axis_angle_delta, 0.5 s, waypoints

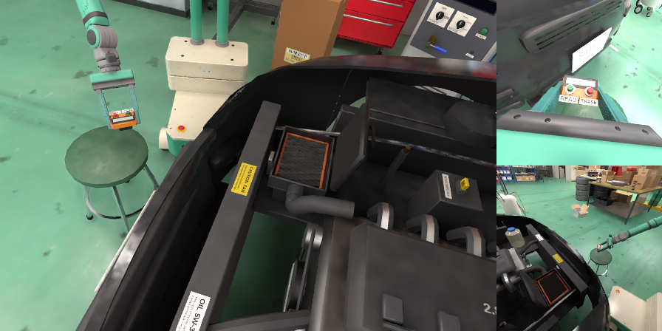R 446 -212 617, 64 26 -72, 37 -93 0, 79. Camera 1214 136 1379, -63 7 -77, 0 100 9

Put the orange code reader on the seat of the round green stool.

position: -2.1 -11.0 -9.3; rotation: 0.04 -0.10 -0.99 11.8; gripper: 6.6
